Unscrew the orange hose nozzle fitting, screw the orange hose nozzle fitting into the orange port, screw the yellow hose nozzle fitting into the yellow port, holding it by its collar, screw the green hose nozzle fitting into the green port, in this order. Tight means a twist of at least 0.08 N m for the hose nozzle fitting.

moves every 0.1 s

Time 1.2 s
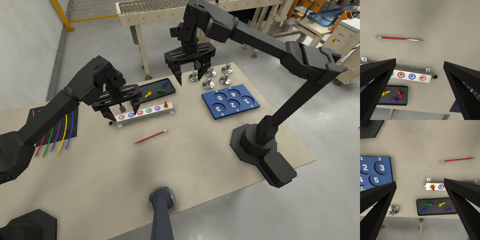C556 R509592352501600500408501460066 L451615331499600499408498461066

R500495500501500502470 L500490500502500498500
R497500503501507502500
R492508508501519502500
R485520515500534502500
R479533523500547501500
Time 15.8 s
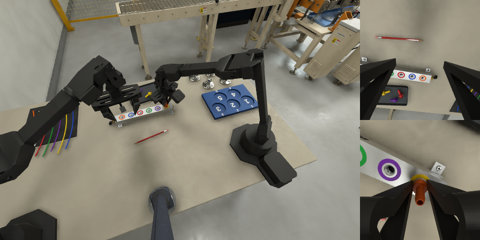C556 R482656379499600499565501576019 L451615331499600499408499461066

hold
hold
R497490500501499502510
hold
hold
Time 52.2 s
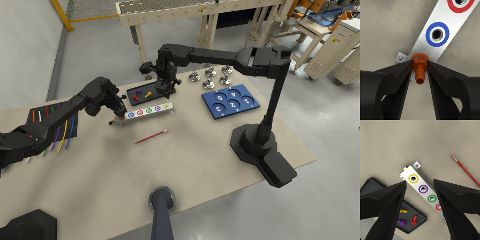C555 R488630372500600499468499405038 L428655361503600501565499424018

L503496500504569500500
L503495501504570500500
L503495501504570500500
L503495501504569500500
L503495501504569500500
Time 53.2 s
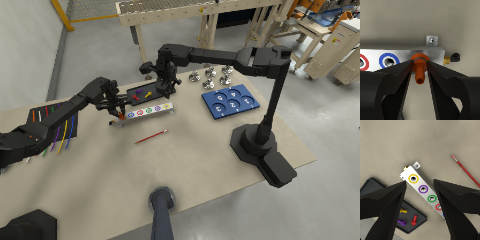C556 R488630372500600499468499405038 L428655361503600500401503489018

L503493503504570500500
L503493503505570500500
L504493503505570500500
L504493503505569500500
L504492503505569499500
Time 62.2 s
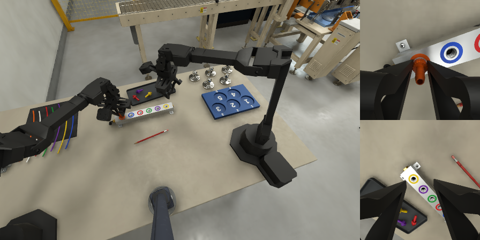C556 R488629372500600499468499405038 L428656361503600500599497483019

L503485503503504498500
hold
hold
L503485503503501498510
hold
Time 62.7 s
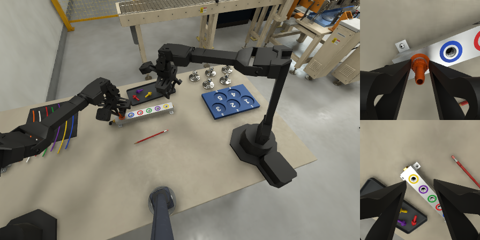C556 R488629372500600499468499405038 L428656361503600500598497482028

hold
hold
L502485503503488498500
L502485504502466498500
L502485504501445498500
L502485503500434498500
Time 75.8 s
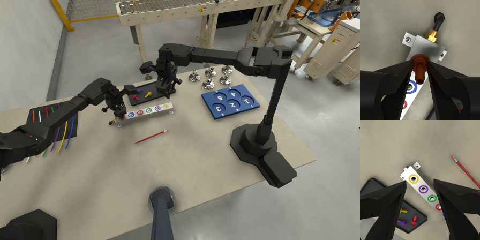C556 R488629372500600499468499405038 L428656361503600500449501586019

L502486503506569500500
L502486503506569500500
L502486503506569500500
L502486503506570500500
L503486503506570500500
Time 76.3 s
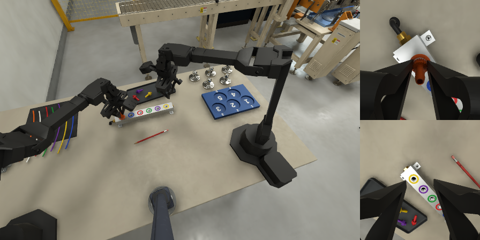C555 R488629372500600499468499405038 L428656361503600500549498587019

L503486503506569500500
L503486504506569499500
L503486504506569499500
L503486504506569499500
L503486504505557499500
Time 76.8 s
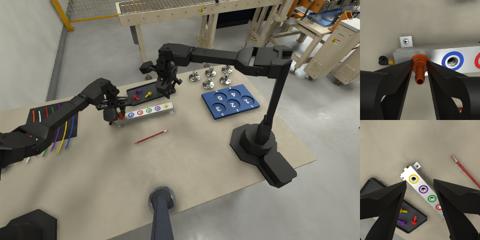C556 R488629372500600499468499405038 L428656361503600500600497502019

L503486504504535499500
hold
hold
L503485504503501498510
hold
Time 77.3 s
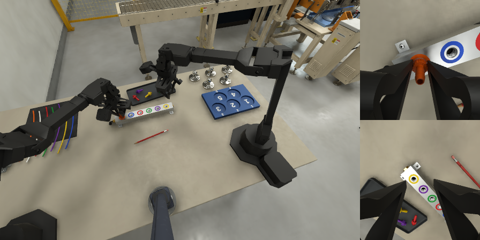C556 R488629372500600499468499405038 L428656361503600500598497482024

hold
hold
L502486504503496498500
L502486504502477498500
L502485504501455498500
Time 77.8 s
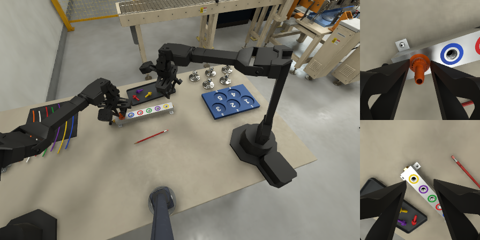C556 R488629372500600499468499405038 L428656361503600500600497495029

L502485504501439498500
L502485504501434498500
L502485504501432498500
L503485504500432497500
L503485504500432497500
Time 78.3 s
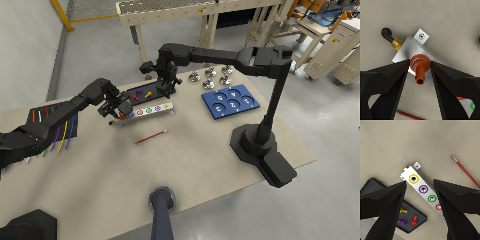C556 R488629372500600499468499405038 L428656361503600500566498575029

L503485504500432497500
L502485504500432498500
L502485504500432498500
L502486504500432498500
L502486504500432498500
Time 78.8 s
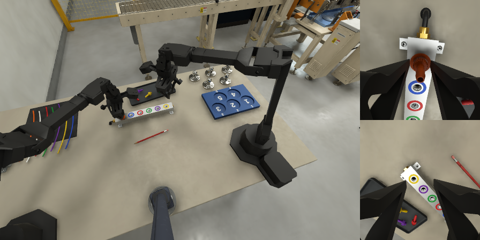C556 R488629372500600499468499405038 L428656361503600500460501591029

L502487504500432498500
L502487504500432498500
L502488504500432498500
L502488504500432498500
L502488504500432497500
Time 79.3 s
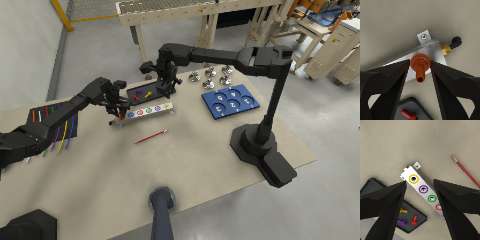C556 R488629372500600499468499405038 L428655361503600500401503513029

L502488504500432497500
L502488504500432498500
L502488504500435498500
L501488504501454498500
hold
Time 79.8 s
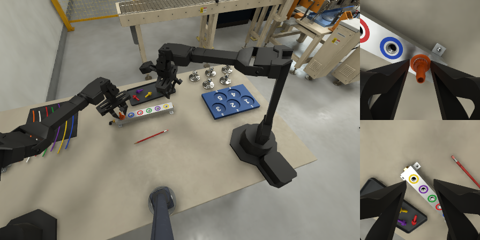C556 R488629372500600499468499405038 L428655361504600500428503431029

hold
hold
L501488503503499499471
hold
hold
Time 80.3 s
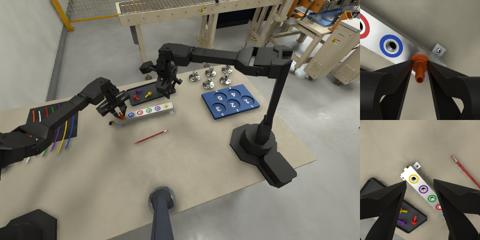C555 R488629372500600499468499405038 L428656361503600500430502429019

hold
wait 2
L502487504504508499500
L502487504504523499500
L502487504505541499500
L502487504505555499500
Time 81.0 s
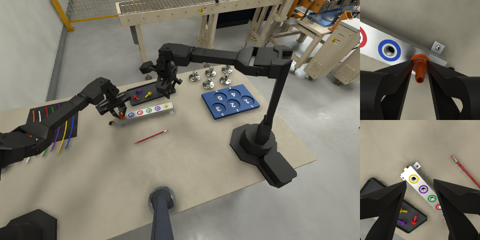C556 R488629372500600499468499405038 L428656361503600500420503440019

L502487504506562499500
L502487504506565499500
L502487504506565499500
L502487504506566499500
L502487504506564499500
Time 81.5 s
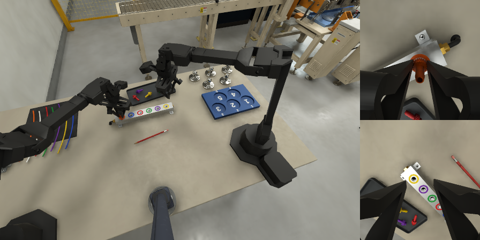C556 R488629372500600499468499405038 L428656361503600500408503538019

L502488504506561499500
L502488504506555499500
L502488504505549499500
L502488504505542499500
L502488504505536499500
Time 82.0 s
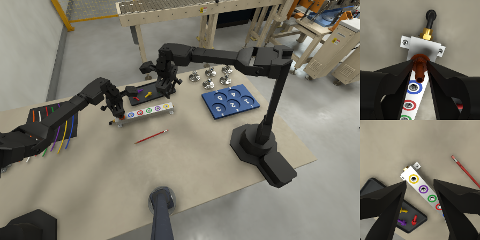C556 R488629372500600499468499405038 L428656361504600500462501592019

L502488504504527499500
hold
L501488503503507499500
hold
hold
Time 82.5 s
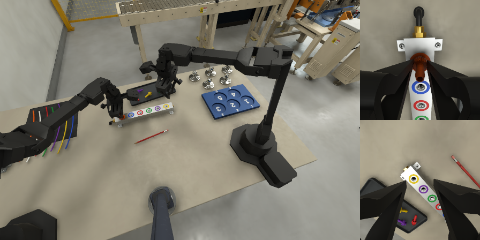C556 R488629372500600499468499405038 L428656361504600500483500599019

L501488503503515499500
L501488503504526499500
L501488504504533500500
L501488504504530500500
L500488504504521499500
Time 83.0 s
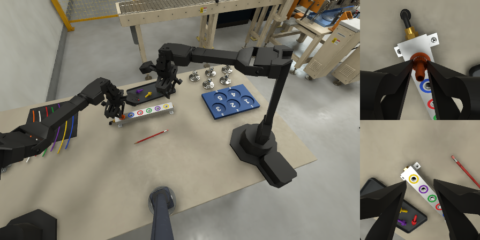C556 R488629372500600499468499405038 L428656361504600500513499599019

hold
hold
R494492507503510503497 L500488504503503499519
R488496514504522503500 L500487504
R480500523506537503500 L501483504503501499500
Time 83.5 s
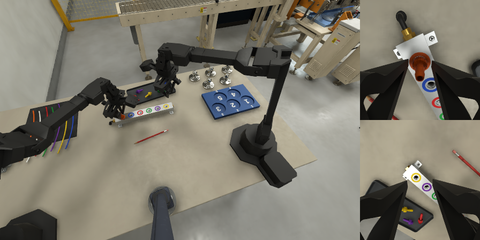C556 R487629373500600501455501411035 L428656361504600500522499597036

R474505531507547503500 L502477503503499498500
R471506535508553504500 L503468504504498498500
R470506536508554505500 L503459503505497497500
R469506535508554506500 L498446497
R469506534508554507500 L491435489
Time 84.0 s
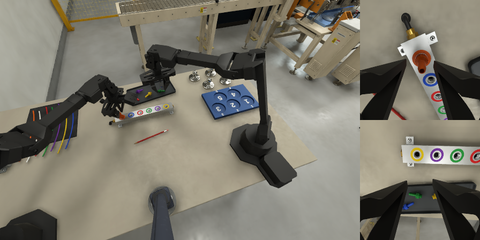C556 R476635386501599511405504469035 L428650360504600500520499598038

R469506534508554508500 L479433475
R470505535509554509500 L468442462504499499500
R470505536509554510500 L460449453
R471505536509553511500 L458455450
R471508534509550511500 L463462457
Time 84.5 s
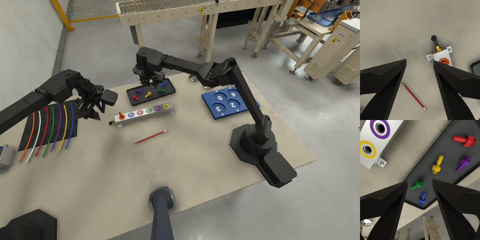C556 R464640399502598521412492546035 L415633344504600501520498598038

R472511531508544511500 L471469467503500499500
R478515523506530508500 L482478481
R484517516504515506500
R489514510
R492509507 L499487499
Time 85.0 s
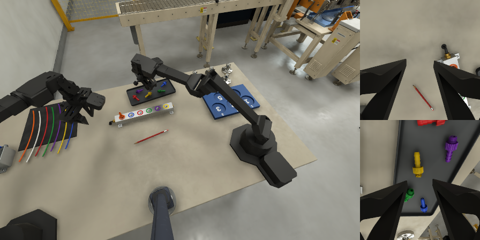C556 R457650406503597525432484572035 L409630337504600501520499598038

R494501505502501503500
hold
R497492504
hold
R497491504502500503497
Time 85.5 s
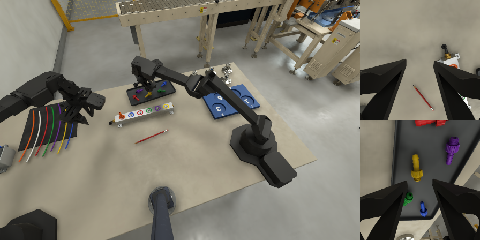C556 R457652406503597525433483572035 L409630337504600501520499598038

R497494504
R498499505
R499503505
R500505505502500502500
R500505505
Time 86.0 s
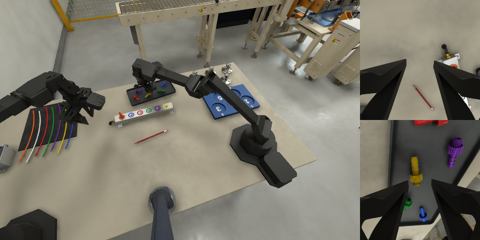C556 R456656407502597526432483572032 L409630337504600501520499598038

R500502504
R499498503501501502500
R499496503
R499496503
R499497503501500501500
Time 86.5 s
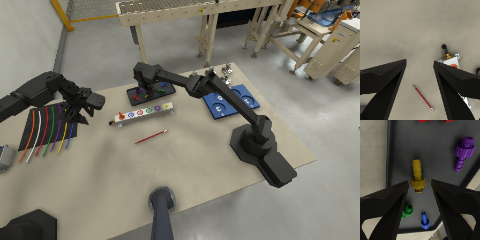C556 R457660407502597526433483572032 L409630337504600501520499598038

hold
hold
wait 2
R499494503
R499496502501500501500
R499497502
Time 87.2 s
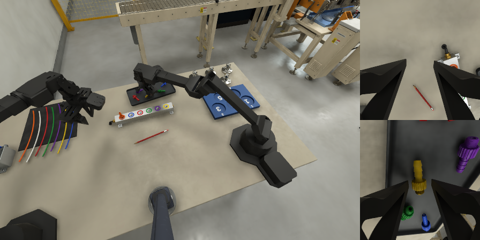C556 R457661407503597525433483572032 L409630337504600501520499598038

hold
hold
hold
R499495502501500501468
hold
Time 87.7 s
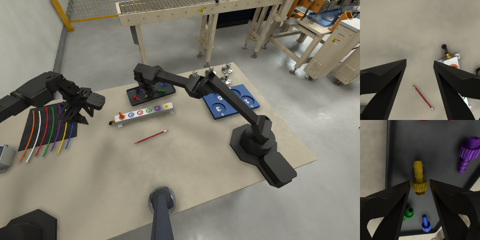C556 R457662407503597525432483572023 L409630337504600501520499598038

hold
R499494502
hold
R498491502
R498487502
R497482502502500502500
R495477503502499504500
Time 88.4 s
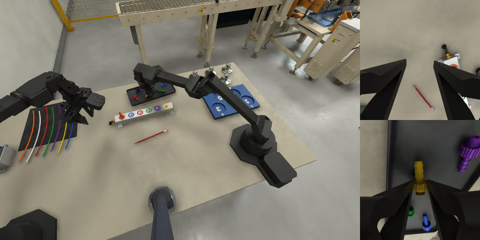C556 R457661407504597525432484572019 L409630337504600501520499598038

R494472503
R494466503502500505500
R495463502
R496464501502500504500
R496467501
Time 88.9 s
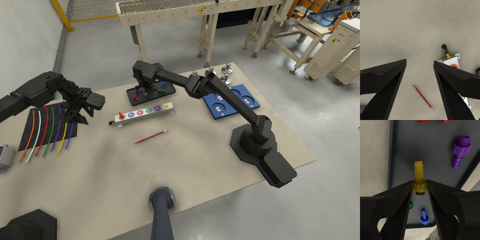C556 R457657407504597525432484572019 L409630337504600501520499598038

hold
hold
hold
R494474502501490504500
R493472503500479505500
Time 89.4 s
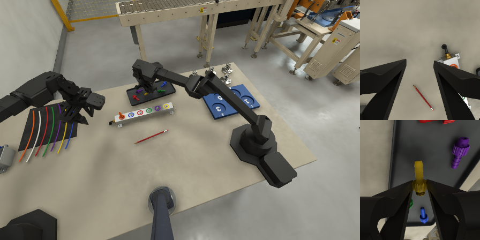C556 R457657406503597524428485568019 L409630337504600501520499598038

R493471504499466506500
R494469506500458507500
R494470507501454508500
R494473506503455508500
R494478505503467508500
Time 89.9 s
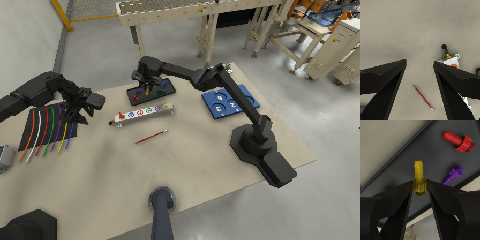C556 R455655407487597518402484514019 L409630337504600501520499598038

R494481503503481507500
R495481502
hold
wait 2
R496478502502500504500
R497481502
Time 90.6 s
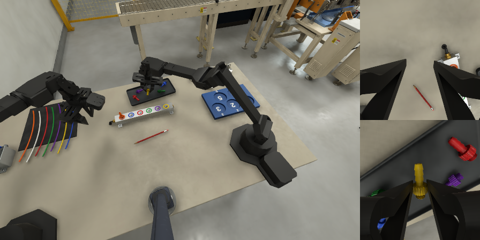C556 R455657407483597516402482503019 L409630337504600501520499598038

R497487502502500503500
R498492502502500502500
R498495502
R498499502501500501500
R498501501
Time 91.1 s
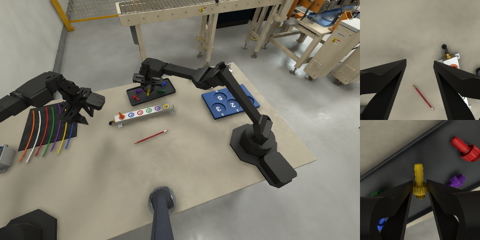C556 R455658408483597516402482503019 L409630337504600501520499598038

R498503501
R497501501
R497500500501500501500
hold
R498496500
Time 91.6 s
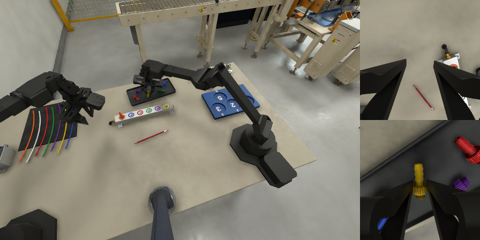C556 R455661408484597516402483503019 L409630337504600501520499598038

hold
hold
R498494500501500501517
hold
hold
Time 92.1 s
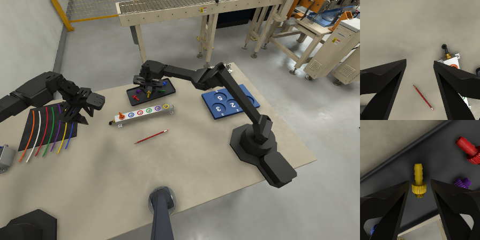C556 R455661408484597516402483503034 L409630337504600501520499598038

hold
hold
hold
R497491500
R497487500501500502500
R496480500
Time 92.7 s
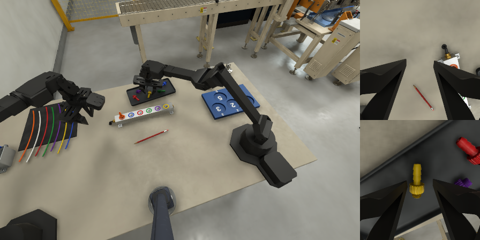C556 R455661407484597516401483503036 L409630337504600501520499598038

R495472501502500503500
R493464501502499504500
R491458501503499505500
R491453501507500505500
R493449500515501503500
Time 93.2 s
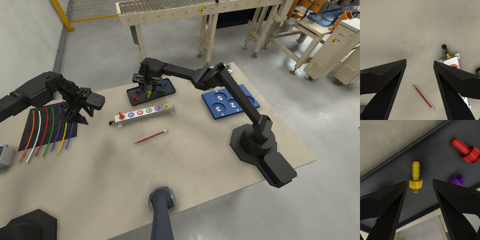C556 R455658407485598516401484503036 L409630337504600501520499598038

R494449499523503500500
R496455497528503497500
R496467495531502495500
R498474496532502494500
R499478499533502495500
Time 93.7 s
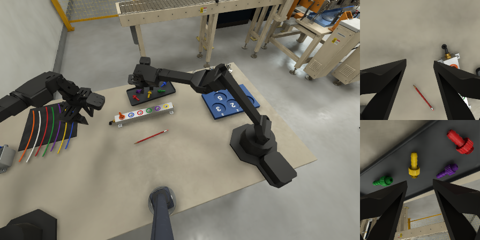C556 R455651406495588548400492505036 L409630337504600501520499598038

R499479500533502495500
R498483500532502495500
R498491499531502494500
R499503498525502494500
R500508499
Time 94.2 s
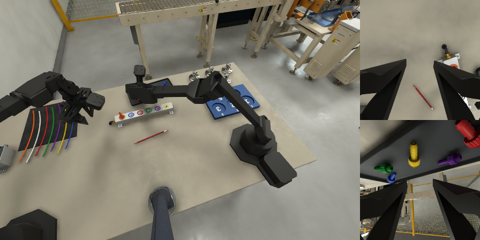C556 R455650405504561579400498507036 L409630337504600501520498598038

R500505501509500498500
R501500503504500499500
hold
hold
hold
R500497504501502501496
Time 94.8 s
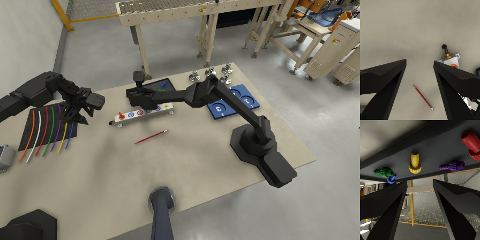C556 R455653405506556583400500507036 L409630337504600501520498598038

R501500507501504501500
R502502512501507502500
R502502515501509503500
R502503515501508503500
R501504512
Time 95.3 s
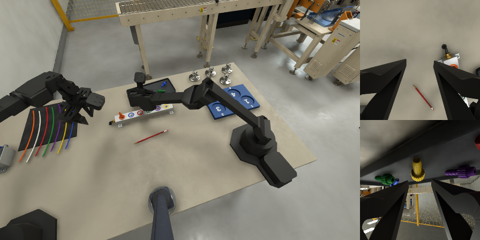C556 R456657408512556582401501514032 L409630337504600501520498598038

R499501508
R497498505
hold
R496492502502501503500
hold
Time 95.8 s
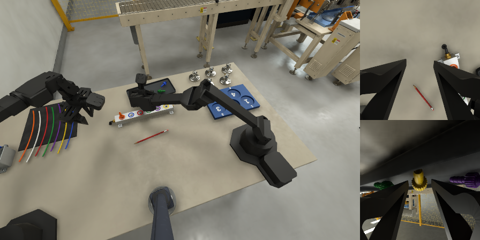C556 R457660409514556582401501517032 L409630337504600501519498598038

R496490502
hold
R496490502501500502469
hold
hold
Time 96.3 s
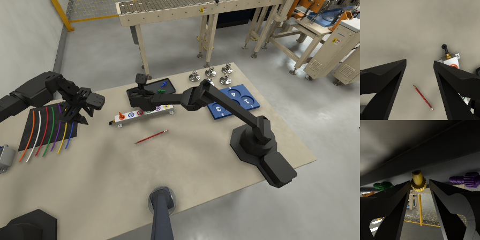C556 R457661409514556582401500517021 L409630337504600501519498598038

hold
R497489502
R497486501
R497482501501500503500
R496475501502500504500
R495467501502500505500
R495454501
R495441501
